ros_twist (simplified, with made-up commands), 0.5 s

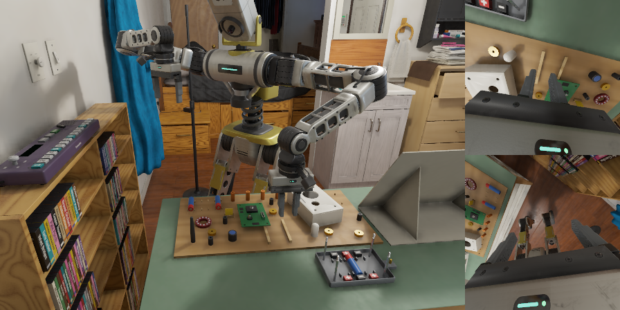R 320 -118 326, 0 0 -100, 0 -100 0, 110. L 373 423 92, 0 1 -100, 70 -71 -1, 27. Base. Camera 1013 748 569, -71 -58 -40, -63 78 0

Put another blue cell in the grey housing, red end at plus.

right_twist: {linear: {x: 0.000, y: 0.000, z: 0.000}, angular: {x: 0.00, y: 0.00, z: 0.00}}
right_gripper: {position: 0.110}
left_twist: {linear: {x: 0.001, y: -0.261, z: -0.023}, angular: {x: 0.01, y: 0.00, z: -0.01}}
left_gripper: {position: 0.028}
cmd_vel: {linear: {x: 0.000, y: 0.000}, angular: {z: 0.000}}
